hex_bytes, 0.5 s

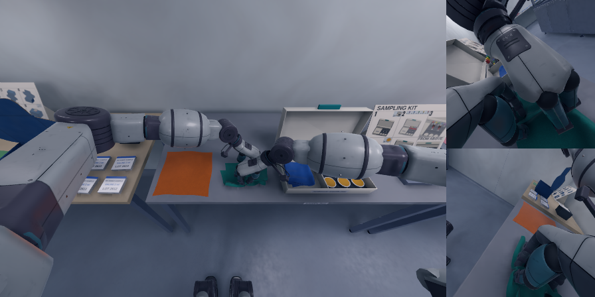R 106 649 340, 0 100 0, -100 0 8, 3, tips 20 44 154, 30 69 155, 6 67 154. L 125 650 430, 0 100 1, -100 0 8, 14, tips 21 -39 153, 30 -77 155, 6 -69 155. Base. Head 0 50. Camera 670, 0 77 64, 100 0 0

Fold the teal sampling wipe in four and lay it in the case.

7FA804805800800800FFF8108977C57FD7AC7DC7FF7D07EE8018007F1800800800FFF8017AE806800857803800852802800800800800800
